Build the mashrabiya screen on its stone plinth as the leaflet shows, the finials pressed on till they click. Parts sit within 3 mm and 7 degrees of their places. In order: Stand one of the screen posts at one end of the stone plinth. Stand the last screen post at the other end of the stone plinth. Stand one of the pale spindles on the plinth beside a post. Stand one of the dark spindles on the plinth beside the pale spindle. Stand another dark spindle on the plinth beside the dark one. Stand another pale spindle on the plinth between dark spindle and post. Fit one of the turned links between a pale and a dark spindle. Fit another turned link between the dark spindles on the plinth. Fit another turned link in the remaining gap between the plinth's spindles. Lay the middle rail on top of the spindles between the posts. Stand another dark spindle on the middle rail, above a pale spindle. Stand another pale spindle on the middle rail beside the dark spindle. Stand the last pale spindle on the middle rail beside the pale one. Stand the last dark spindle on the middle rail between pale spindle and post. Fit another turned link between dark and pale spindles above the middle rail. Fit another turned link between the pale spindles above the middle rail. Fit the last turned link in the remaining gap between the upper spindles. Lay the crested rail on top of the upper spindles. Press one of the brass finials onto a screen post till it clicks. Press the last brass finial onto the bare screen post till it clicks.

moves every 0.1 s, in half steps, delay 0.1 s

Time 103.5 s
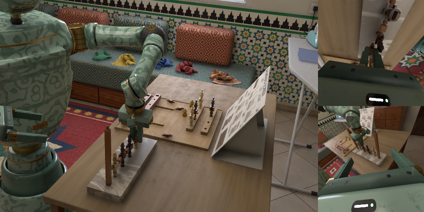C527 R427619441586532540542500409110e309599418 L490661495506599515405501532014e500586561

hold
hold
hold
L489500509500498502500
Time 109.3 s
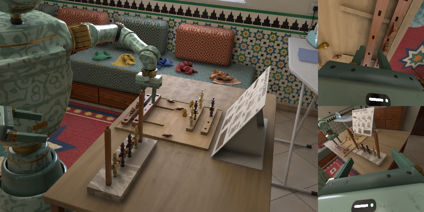C527 R427619441586532540542500409110e309599418 L497668583500600500405500531040e455608648

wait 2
L502520502
L502540502
L502550504500502500500e546476481
L500548504e548468481
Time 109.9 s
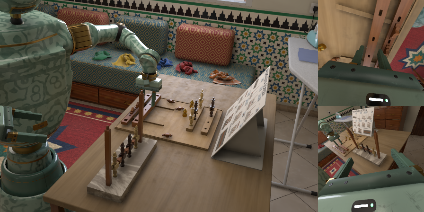C527 R427619441586532539542500409110e309599418 L497673583500600500405500532040e456608647

L500542502e548472479
L500534502e544478479
L502522504
hold
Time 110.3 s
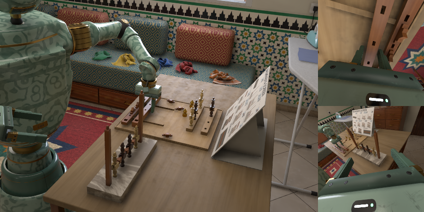C527 R427619441586532539542500409110e309599418 L497681583500600500405500532040e460603646

hold
L500502502
L500502502500500500460
hold
hold
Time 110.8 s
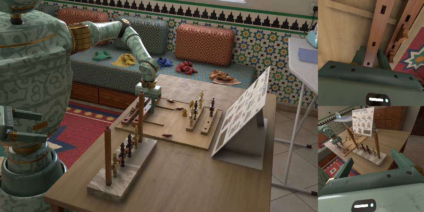C527 R427619441586532539542500409110e309599418 L497681583500600500405500532026e461603646

hold
L502498502
L502480498
L503458492
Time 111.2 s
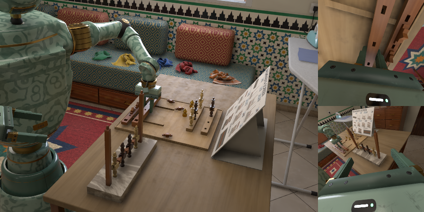C527 R427619441586532540542500409110e309599418 L497680583500600500405500532025e461603646

L507438475498500502500
L509426457498502502500
L510420443e572490456
L507420437498502500500
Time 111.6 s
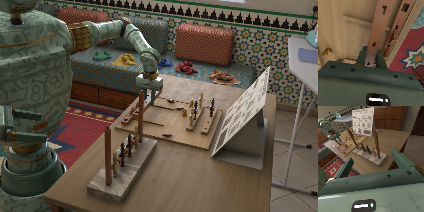C527 R427619441586532539542500409110e309599418 L498666576500600499406500533025e463601645

L503420431498502500500
L492424430
L486424427500504500500
L480426428
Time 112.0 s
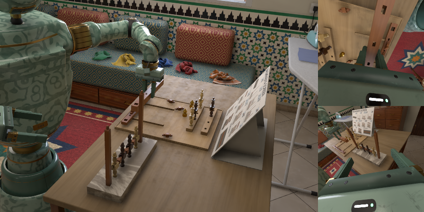C527 R427619441586532539542500409110e309599418 L498651563500600499406500534025e473599638

L478428428
L476432426500502502500
L474434424
L474434424500504500500e567426372
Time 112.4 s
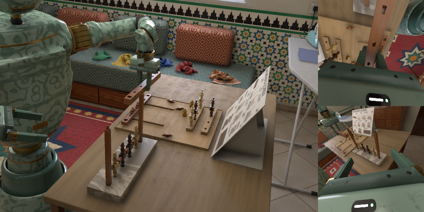C527 R427619441586532539542500409110e309599418 L492634545500600500407500536025e486592625

L473436422
L477440420500502500500
L481446414
L482452409500500500500
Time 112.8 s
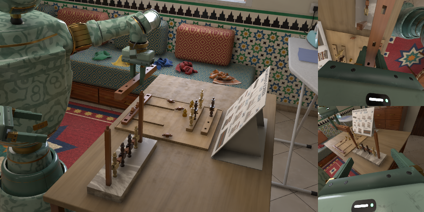C527 R427619441586532539542500409110e309599418 L486620527500600501407500537025e495581607

L486460405
L487468401500498498500
L491482398498496500500
L495496396496496500500
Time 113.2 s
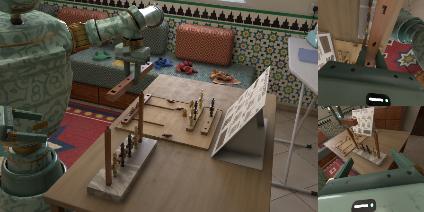C527 R427619441586532539542500409110e309599418 L482612507501600502407500536025e498572585

L497518402496496500500
L497536414498496500500
L497542434498496500500
L499536456
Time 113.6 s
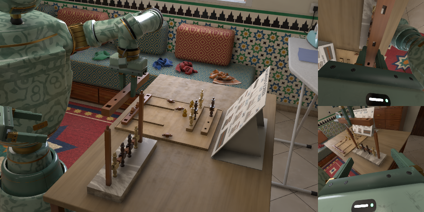C527 R427619441586532539542500409110e309599418 L481615487500600502406499533025e498570565

L502522482
L504510498
hold
hold
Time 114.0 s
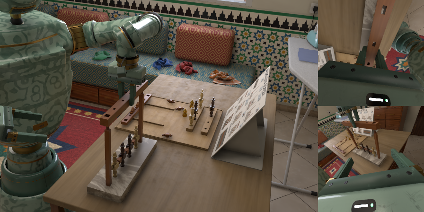C527 R427619441586532540542500409110e309599418 L481618482500600501405500532025e497573559

hold
hold
L501502508
hold
hold
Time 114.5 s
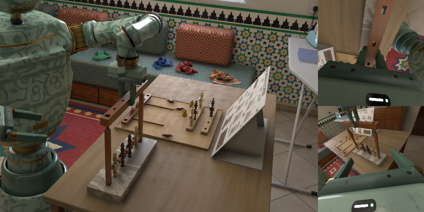C527 R427619441586532539542500409110e309599418 L481619482500600501405500532025e497573559

hold
L499508506498498500500
L497518506
L497524506
L498526504
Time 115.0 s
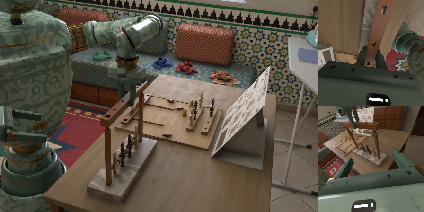C527 R427619441586532540542500409110e309599418 L480620483500600500405500532025e498574560

L500528504
L500526504
L501516506
L501508506
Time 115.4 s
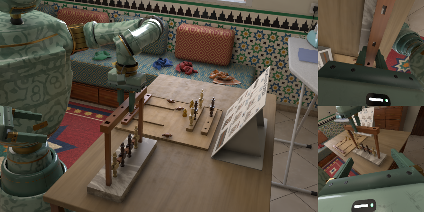C527 R427619441586532540542500409110e309599418 L480625482500600500405500532025e498577559

hold
hold
L500520504
L500542504
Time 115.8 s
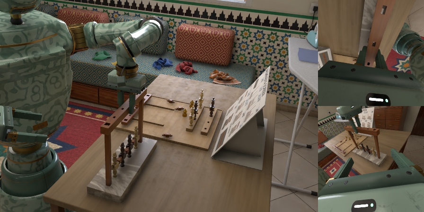C527 R427619441586532540542500409110e309599418 L480626482500600500405500532025e499577560

L501562506
L500568504
L500570504
L500568504
